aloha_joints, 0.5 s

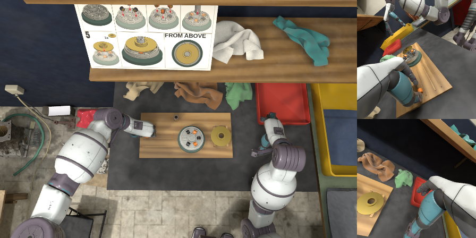R joints 46 -18 -17 123 -24 -110 3, 639 11 169, 0 0 -100, 100 0 0, 119, tips 21 -14 152, 30 130 154, 6 130 155. L joints 79 84 -70 96 123 -62 -81, 565 509 58, 0 0 -100, -20 98 0, 13, tips 21 -35 153, 23 -81 155, 8 -55 93. Torso joints 450. Base. Camera 369 321 1209, 25 5 -97, 19 -98 0
[1.373, 1.466, -1.221, 1.683, 2.141, -1.086, -1.419, 0.11, 0.021, -0.035, 0.153, 0.023, -0.081, 0.155, 0.008, -0.055, 0.093, 0.806, -0.322, -0.297, 2.154, -0.412, -1.918, 0.060, 1.00, 0.021, -0.014, 0.152, 0.030, 0.130, 0.154, 0.006, 0.130, 0.155, 0.450, 0.000, 0.000, 0.000]

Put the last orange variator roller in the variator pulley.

[1.364, 1.461, -1.223, 1.678, 2.140, -1.078, -1.425, 0.11, 0.021, -0.035, 0.153, 0.023, -0.082, 0.155, 0.009, -0.055, 0.092, 0.806, -0.322, -0.296, 2.154, -0.411, -1.918, 0.060, 1.00, 0.021, -0.014, 0.152, 0.030, 0.130, 0.154, 0.006, 0.130, 0.155, 0.450, 0.000, 0.000, 0.000]
